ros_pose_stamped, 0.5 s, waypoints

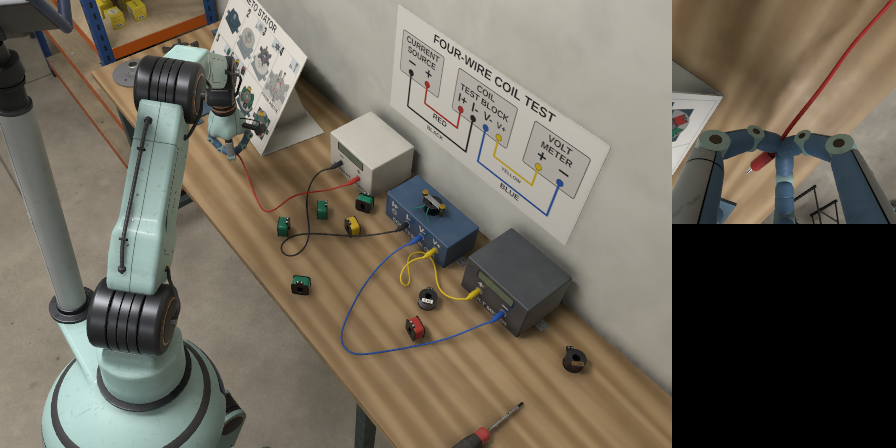R 383 425 83, 0 0 -100, -100 -3 0, 0, tips 0 -10 133, 1 1 132, -7 5 132. Base. Camera -86 -629 1173, 38 51 -77, 80 -60 0
pose: {position: {x: 0.3825, y: 0.4248, z: 0.0828}, orientation: {x: -0.719, y: 0.695, z: 0.001, w: 0.002}}
gripper: {position: 0.0000}
thumb: {thumb_x: 0.0000, thumb_y: -0.0105, thumb_z: 0.1329}
index: {index_x: 0.0006, index_y: 0.0008, index_z: 0.1322}
middle: {middle_x: -0.0073, middle_y: 0.0048, middle_z: 0.1318}
base: {forward: 0.0000, left: 0.0000, turn_left: 0.000}

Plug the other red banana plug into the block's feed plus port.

pose: {position: {x: 0.3863, y: 0.4137, z: 0.1950}, orientation: {x: -0.703, y: 0.711, z: 0.005, w: 0.003}}
thumb: {thumb_x: 0.0000, thumb_y: -0.0060, thumb_z: 0.1301}
index: {index_x: -0.0041, index_y: -0.0027, index_z: 0.1287}
middle: {middle_x: -0.0042, middle_y: 0.0025, middle_z: 0.1293}
base: {forward: 0.0001, left: 0.0000, turn_left: 0.000}
